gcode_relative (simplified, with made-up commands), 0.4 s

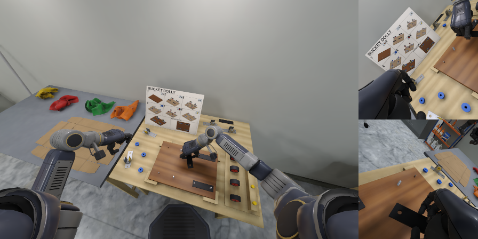R 405 -57 77, -5 0 -100, -12 99 1, 16, tips 17 25 107, 17 67 108, 6 45 63, -10 43 56, -22 42 51. L 400 281 220, 0 0 -100, -82 57 0, 27, tips 16 -18 106, 16 -76 108, 6 -44 74, -10 -40 66, -21 -39 59. Base. Head 0 49. Camera 111 1 758, 66 0 -75, 0 -100 0

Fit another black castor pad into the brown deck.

T1 G91 G1 X-18.9 Y29.6 Z0.0 A-0.1 B0.4 C16.1 S0.8
T2 G91 G1 X0.0 Y0.0 Z0.0 A0.0 B0.0 C0.0 S27.0
